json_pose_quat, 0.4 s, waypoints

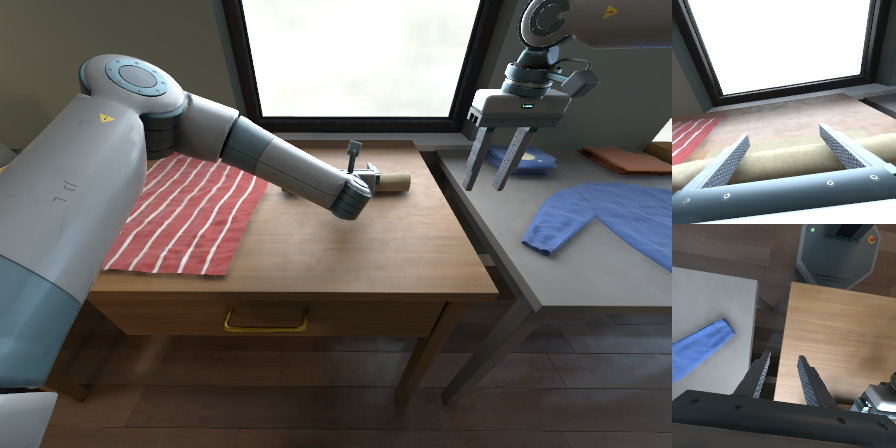R 578 -297 932, 0 0 -100, 0 100 0, 50. L 793 -26 853, 97 0 -26, 0 -100 0, 128. Base. Head 0 40. Camera 139 -1 1196, 76 0 -65, 0 -100 0
{"right": {"position": [0.578, -0.297, 0.932], "rotation": [0.000, 0.002, 1.000, -0.001], "gripper": 0.050}, "left": {"position": [0.793, -0.026, 0.853], "rotation": [0.001, 0.793, -0.002, 0.609], "gripper": 0.128}, "base": [0.000, 0.000, 0.000], "head": [0.001, 0.699]}

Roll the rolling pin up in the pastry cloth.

{"right": {"position": [0.579, -0.297, 0.931]}, "left": {"position": [0.830, -0.027, 0.846], "rotation": [0.001, 0.794, -0.004, 0.608]}, "head": [0.002, 0.699]}
